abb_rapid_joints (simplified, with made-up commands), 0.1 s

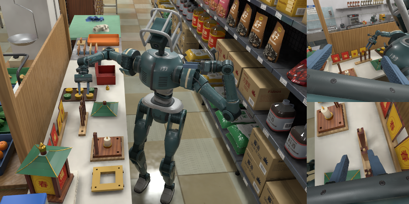R joints 109 127 -102 129 -75 65 -34, 300 -420 216, 55 36 -75, 55 -84 0, 42. L joints 34 60 38 128 -39 76 -21, 236 233 548, 24 -97 -7, -93 -20 -32, 110. Torso joints 458. Base. Camera 1482 619 1154, -76 -35 -55, -43 90 4
T_ROB_R: MoveAbsJ [109.4,127.5,-102.0,129.0,-74.7,64.7,-34.1], v10, fine, tool0;
T_ROB_R: g_MoveTo 42.4;
T_ROB_L: MoveAbsJ [33.7,60.3,37.9,127.7,-38.7,76.0,-21.3], v10, fine, tool0;
T_ROB_L: g_MoveTo 110.0;
Set_torso [458.2];
Set_base [0.0,0.0,0.0];

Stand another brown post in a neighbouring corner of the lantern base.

T_ROB_R: MoveAbsJ [109.6,133.1,-100.4,125.0,-71.2,69.7,-43.1], v300, fine, tool0;
Set_base [-0.2,0.1,0.0];
